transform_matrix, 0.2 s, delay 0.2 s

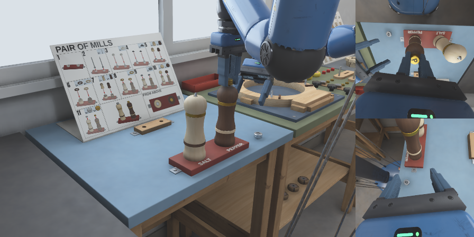R 417 -108 105, -17 69 -71, 97 24 0, 77. L 393 19 188, 0 0 -100, 16 99 0, 24. Base. Camera -141 687 422, 68 -63 -38, -67 -74 0
right matrix: -0.172 0.970 -0.170 0.417 0.685 0.242 0.687 -0.108 0.708 0.002 -0.706 0.105; gripper: 0.077
left matrix: -0.987 0.159 0.000 0.393 0.159 0.987 -0.002 0.019 0.000 -0.002 -1.000 0.188; gripper: 0.024
base: 0.000 0.000 0.000

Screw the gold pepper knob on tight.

left matrix: -0.492 0.871 -0.002 0.393 0.871 0.492 -0.001 0.019 0.001 -0.002 -1.000 0.188; gripper: 0.014
